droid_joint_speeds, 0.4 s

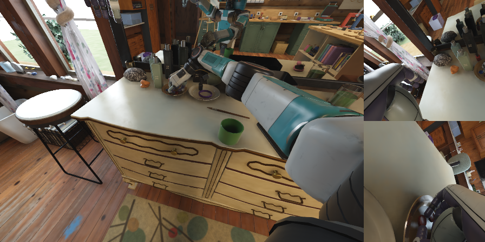R joints 83 37 -69 31 116 -78 -113, 698 -335 889, 37 3 -93, -6 100 1, 3, tips 18 31 104, 18 63 104, 6 36 86, -9 31 78, -18 32 70. L joints 122 2 -77 66 75 -97 63, 578 -105 1238, 0 0 -100, -100 0 0, 93, tips 15 10 122, 21 -103 119, 4 -105 123, -13 -106 119, -28 -102 98. Torso joints 344. Camera 132 -42 1262, 63 -37 -68, -51 -86 0

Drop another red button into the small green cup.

[0.03, 0.05, 0.01, 0.11, -0.02, -0.02, 0.08, 1.00, 0.003, 0.006, -0.003, 0.003, -0.008, -0.002, 0.000, -0.006, -0.011, 0.000, -0.002, -0.006, 0.003, -0.003, -0.014, 0.00, 0.01, 0.00, 0.01, 0.00, 0.00, 0.01, 0.00, 0.000, 0.000, 0.000, 0.000, 0.000, 0.000, 0.000, 0.000, 0.000, 0.000, 0.000, 0.000, 0.000, 0.000, 0.000, 0.000]
